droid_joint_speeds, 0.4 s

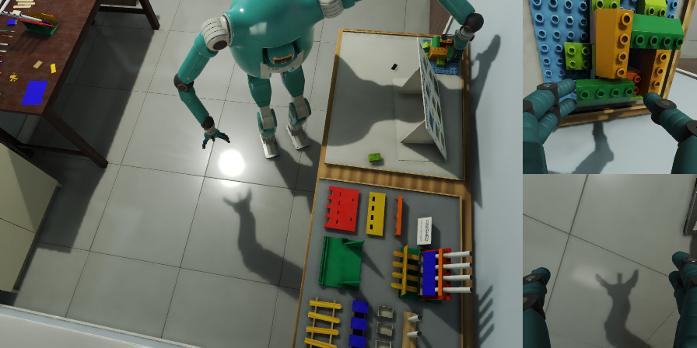R joints 8 44 -59 59 -150 17 132, 72 -418 339, 0 -1 -100, 1 100 -1, 126, tips 0 -75 146, 12 74 147, -12 74 147. L joints 110 107 -128 65 -70 72 125, 288 746 863, -25 13 -96, -85 44 28, 73, tips 0 45 145, 12 -44 147, -12 -45 147. Torso joints 426. Base. Camera 1244 -280 2304, -42 3 -91, 28 95 -10

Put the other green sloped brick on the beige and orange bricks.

[0.00, 0.00, 0.00, 0.00, 0.00, 0.00, 0.00, 0.00, 0.000, 0.000, 0.000, 0.000, 0.000, 0.000, 0.000, 0.000, 0.000, -0.02, 0.06, 0.01, 0.01, -0.02, -0.01, -0.05, 0.43, 0.000, 0.000, 0.000, 0.000, 0.000, 0.000, 0.000, 0.000, 0.000, 0.000, 0.000, 0.000, 0.000]
